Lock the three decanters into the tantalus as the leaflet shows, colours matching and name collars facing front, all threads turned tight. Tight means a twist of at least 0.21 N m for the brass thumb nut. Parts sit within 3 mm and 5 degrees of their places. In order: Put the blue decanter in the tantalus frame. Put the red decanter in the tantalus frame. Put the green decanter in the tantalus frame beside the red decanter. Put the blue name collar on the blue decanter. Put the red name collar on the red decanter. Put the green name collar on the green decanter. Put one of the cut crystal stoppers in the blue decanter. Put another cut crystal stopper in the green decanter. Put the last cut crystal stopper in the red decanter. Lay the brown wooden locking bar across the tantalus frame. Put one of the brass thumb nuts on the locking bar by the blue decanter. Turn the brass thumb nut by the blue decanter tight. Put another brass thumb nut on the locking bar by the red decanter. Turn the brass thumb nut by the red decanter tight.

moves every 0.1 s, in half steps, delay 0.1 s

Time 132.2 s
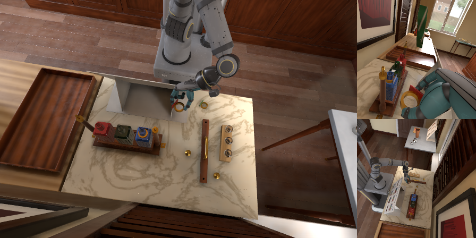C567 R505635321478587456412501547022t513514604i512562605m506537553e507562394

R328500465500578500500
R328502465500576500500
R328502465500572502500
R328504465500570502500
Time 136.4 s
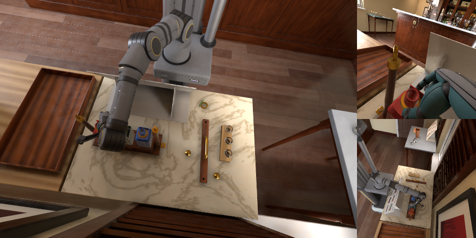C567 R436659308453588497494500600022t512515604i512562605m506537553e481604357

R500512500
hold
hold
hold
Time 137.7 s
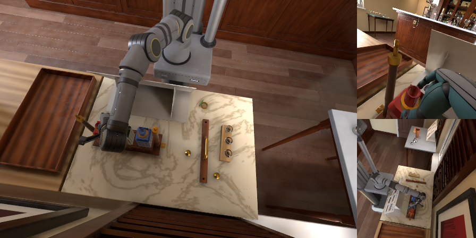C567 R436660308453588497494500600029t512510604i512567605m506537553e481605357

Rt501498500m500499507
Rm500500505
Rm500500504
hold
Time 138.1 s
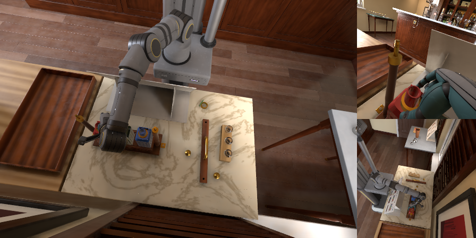C567 R436660308453588497494500600033t513508604i512571605m506536562e481605357

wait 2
R504484502t500494500i500505500
R508470502t500491500i500509500
R512454501
R514444501
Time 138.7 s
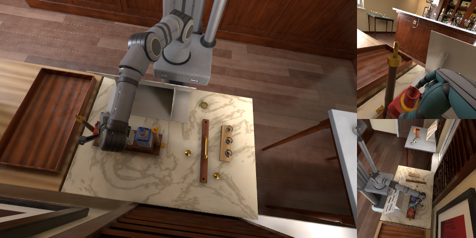C567 R437657308453588497494500600044t512501604i512579606m506536562e481603358

R514422501500490496500
R516400503502476492500
R528378502503458486500
R548368501505442480500
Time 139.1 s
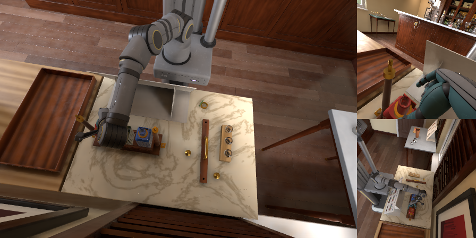C567 R440643308456590493484500599046t513499604i512580605m506536562e482594362

R582384498507430478500
R610412494511424475500
R630444489513420477500
R635466487517420479500
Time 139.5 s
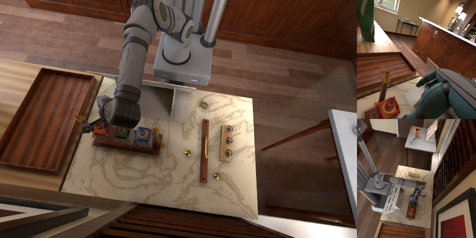C567 R452628307470594484452500588046t513499604i512580605m506536562e488579371

R635482487519420479500
R633490487521420481500
R630494489523418483500
R628496493523418487500
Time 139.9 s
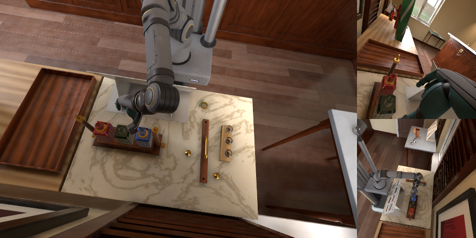C567 R474625305488598484420499560046t513499604i512580605m506536562e493573376

R626498501525418489500
R627498509526420491500e521482519
R625500519528420494500
R626500529528420496500
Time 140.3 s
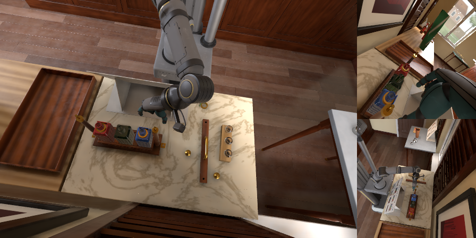C567 R494625305498600495402499519046t513499604i512580605m506536562e497570380

R624500539528418500500
R623498551526418503500
R620498564526420507500
R618500578527420509500
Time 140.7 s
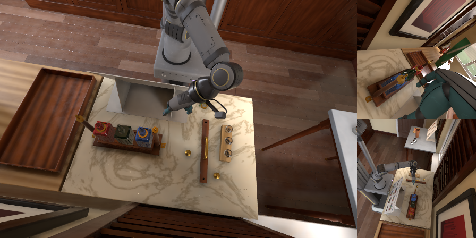C567 R514625312497600509403499475046t513499604i512580605m506536562e502566385

R617500592525420511500
R616502606523420513500
R615510616521424515500
R611522622519430517500
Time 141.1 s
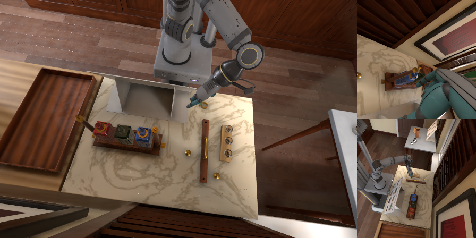C567 R534625329483597518426499433046t513499604i512580605m506536562e510561398

R603542621515448513500
R594564613511466509500e517500509
R577596596506482504500e477512417
R558622575
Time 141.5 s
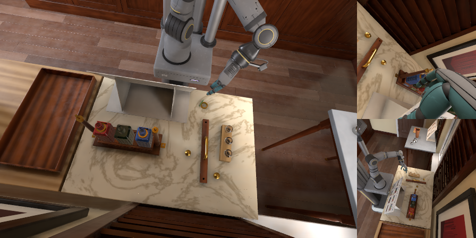C567 R549634347472594518444499417046t513499604i512580605m506536562e515560404

R539646550
R524660533
R511668519
R503668512
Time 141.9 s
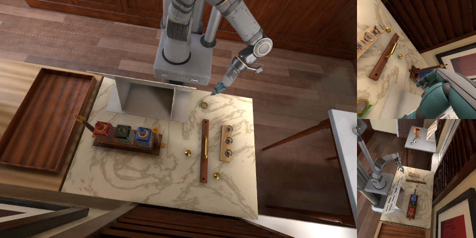C567 R555657353471594519445500416046t513499604i512580605m506536562e516568381

R498656506
R494640504
R492610504
R490580507
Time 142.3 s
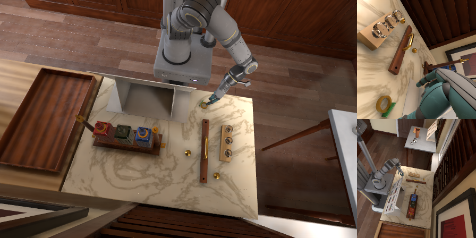C567 R554680354471594519445500416046t513499604i512580605m506536562e524580367

R490548505
hold
hold
hold
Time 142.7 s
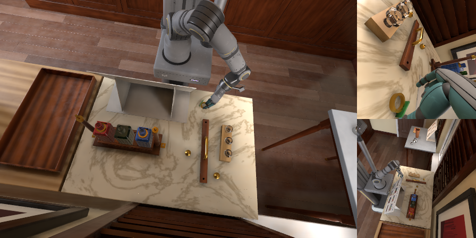C567 R553686355472594519445500416046t513499604i512580605m506536562e526583364

hold
hold
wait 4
R492522502498498500500t500506500i500496500
R486544505
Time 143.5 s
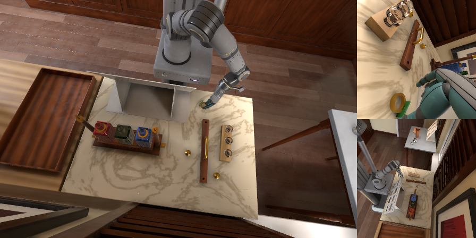C567 R553686355472594519445500416045t513500604i512579605m506536562e526583364

R482558507i500496500
R484554505t500505500i500496500
R490538505t500504500i500496500
Rt500504500i500496500
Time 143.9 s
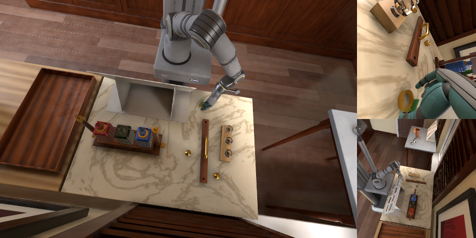C567 R551695356471594518446499416035t513507604i512573605m506536562e529588361

Rt500503500i500496500
Rt500504500i500496500
Rt500504500i500496500
Rt500504500i500495500
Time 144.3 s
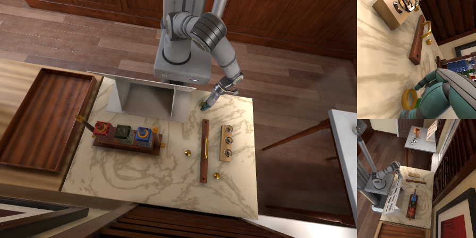C567 R551696356471594518446499416029t512511604i512569605m506536562e529589361

Rt500504500i500495500
Rt500504500i500495500
Rt500504500i500494500
Rt500504500i500494500
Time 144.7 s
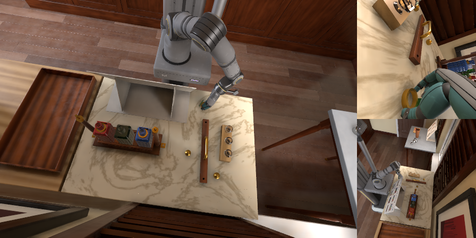C567 R551696356471594518446499416022t513515604i512563606m506536562e529589361

Rt500501500i500497500
Rt500507499i501492498m500500499
R498492500t501513498i502487497m500500497
R498484500t501515497i502486496
R498474500t501517497i502485497m500500497e486486505
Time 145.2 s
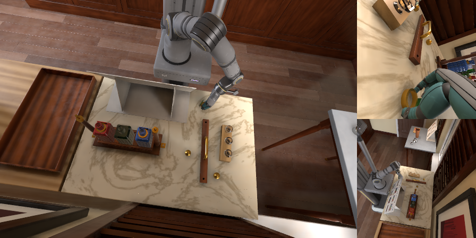C567 R551695356471594518446499416020t513515604i513560605m506536560e529588361

R498468498m500500497
R498474498
Ri502485496m500500497
R498492500
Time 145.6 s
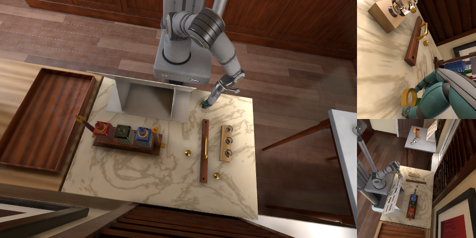C567 R551691356471594518446499416020t512516605i513561605m506536557e527586362

hold
Rm500500498
hold
R498496500
R498476500500502500500m500501499
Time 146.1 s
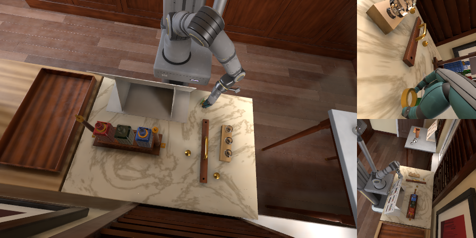C567 R551691356471594518446499416020t512516605i513560605m506536554e527586362

R498448500500506500500
R498410498500512500500
R498378498502516500500
R496356498502520500500
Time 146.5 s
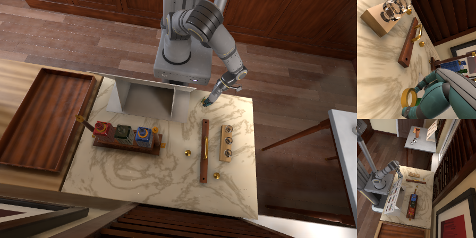C567 R551682356472594519443499418020t512516605i513560605m506537553e522578368

R496344498502522502500
R492338498502526502500
R490336497502528502500
R479336491502530502500
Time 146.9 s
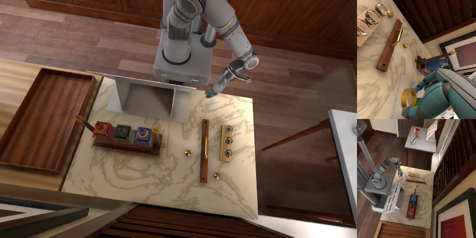C567 R550659355475594522433500425020t512516605i513560605m506537553e515566383

R469338486502530502500
R449348475502532502500
R426364462502532500500
R399394447500534500500
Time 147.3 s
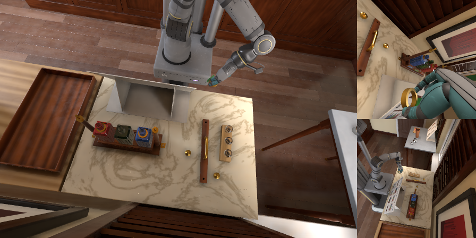C567 R546634353479594527422500437020t512516605i513560605m506537553e515560404

R378424435500534500500
R364454427500534502500
R356476422500534502500
R351490420502534502500t502516497m500501499
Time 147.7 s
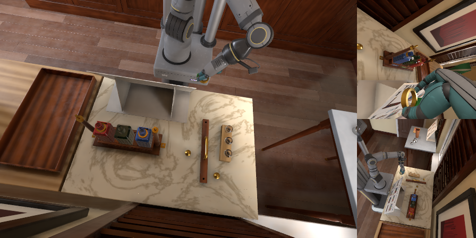C567 R525622342485594531411501455020t512516605i513560605m506537553e516560408

R349498420500534502500
R349500420500534500500
R349502420500534502500
R351502418500534500500e417532414
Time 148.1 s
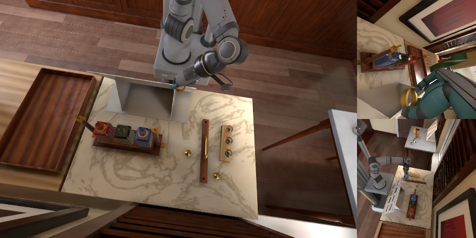C567 R503621330491594534404501472021t513516605i513560605m506538552e507561397

R349502418500534502500e417542412
R349504418500532502500e421552412
R349508420500530502500
R354518422500530502500
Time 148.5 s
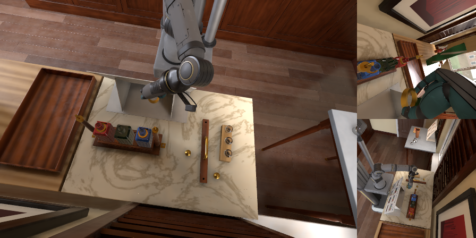C567 R480621317497593536401501489021t513516605i513560605m506538552e495568383

R360534424500528502500
R378566433500526502500
R403596445498524502500
R436618465498520502500
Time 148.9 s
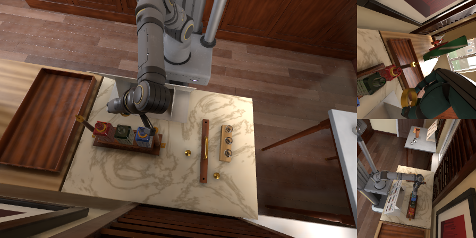C567 R462627308502593536400501503021t513516605i513560605m506538552e487581370

R465622480498518502500
R485606491
R498580496
R500548500500504500500
